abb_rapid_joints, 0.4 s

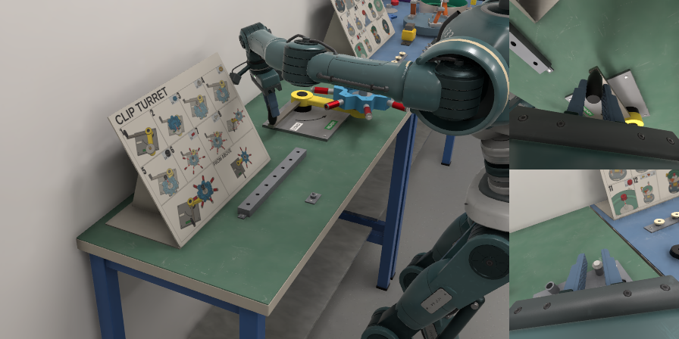R joints 68 99 -119 113 -57 -40 -36, 403 -515 50, 94 -17 -31, -18 -98 2, 25. L joints 89 4 -100 47 -69 82 -90, 561 9 87, -16 -20 -97, 77 -64 0, 24. Torso joints 412. Base. Camera -219 1357 798, 46 -74 -50, -85 -53 1
T_ROB_R: MoveAbsJ [68.4,98.7,-119.4,112.7,-57.4,-40.0,-36.1], vmax, fine, tool0;
T_ROB_R: g_MoveTo 24.7;
T_ROB_L: MoveAbsJ [88.8,4.4,-99.7,46.6,-69.2,81.8,-89.8], vmax, fine, tool0;
T_ROB_L: g_MoveTo 24.0;
Set_torso [412.3];
Set_base [0.0,0.0,0.0];

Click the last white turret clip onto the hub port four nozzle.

T_ROB_R: MoveAbsJ [68.2,97.5,-119.6,111.6,-57.1,-40.3,-35.8], vmax, fine, tool0;
T_ROB_L: MoveAbsJ [88.8,3.9,-99.7,45.4,-69.4,81.7,-90.1], vmax, fine, tool0;
T_ROB_L: g_MoveTo 0.0;
